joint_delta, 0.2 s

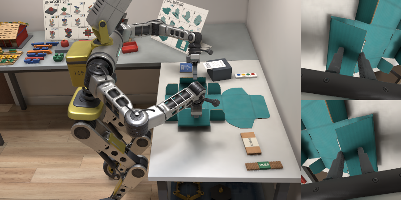R joints 70 51 -72 97 98 -73 42, 464 -159 85, 1 48 -88, -1 -88 -48, 31. L joints 69 48 -71 95 98 -74 41, 469 143 85, 0 -49 -87, -1 -87 49, 32. Torso joints 318. Base. Camera 422 -1373 1017, -11 81 -58, 99 8 -8

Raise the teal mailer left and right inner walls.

R469493495490490533483492 L471491495488491529484492 B500500500
